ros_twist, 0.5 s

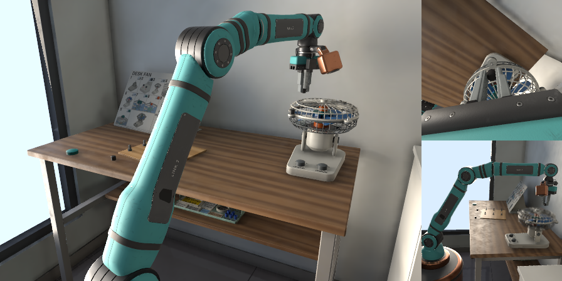R 750 -469 246, -1 0 -100, 45 -89 0, 17. Base. Camera -497 -293 441, 94 14 -32, 14 -99 0

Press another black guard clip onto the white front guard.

twist: {linear: {x: 0.003, y: 0.000, z: -0.073}, angular: {x: 0.00, y: 0.00, z: 0.00}}
gripper: {position: 0.000}
cmd_vel: {linear: {x: 0.000, y: 0.000}, angular: {z: 0.000}}
